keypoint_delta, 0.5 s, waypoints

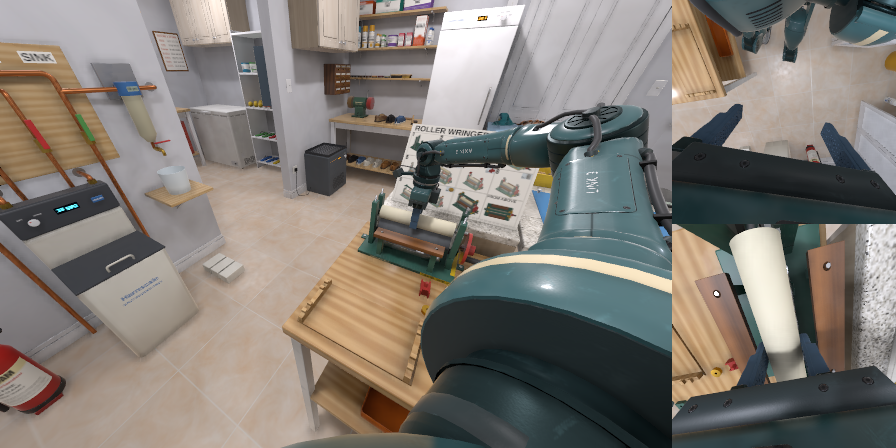R 246 384 578, 0 100 0, 49 0 87, 43. L -241 92 15, 0 100 0, -78 0 -62, 110. Base. Head -39 34. Camera 510, 0 57 82, 100 0 0

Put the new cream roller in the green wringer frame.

R500505499504501508495501494 L500500499 B500500500
